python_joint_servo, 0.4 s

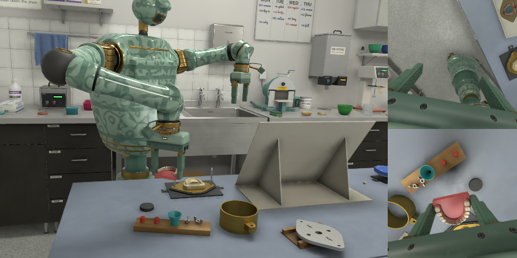R joints 86 65 -100 108 -125 89 -82, 418 -341 134, 1 0 -100, -99 -17 -1, 67. L joints 114 56 -103 121 136 -107 98, 383 240 296, 0 0 -100, 0 -100 0, 110. Torso joints 426. Base. Camera 910 -1039 443, -50 84 -20, 86 51 4
right.servo_j([1.503, 1.139, -1.749, 1.881, -2.173, 1.549, -1.429])
right.gripper.move(0.067)
left.servo_j([1.985, 0.980, -1.793, 2.116, 2.366, -1.859, 1.702])
left.gripper.move(0.110)
torso.move(0.426)
base.move(0.000, 0.000, 0.000)

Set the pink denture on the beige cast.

right.servo_j([1.507, 0.902, -1.766, 1.980, -2.236, 1.591, -1.444])
right.gripper.move(0.063)
left.servo_j([1.984, 0.981, -1.792, 2.115, 2.365, -1.859, 1.701])
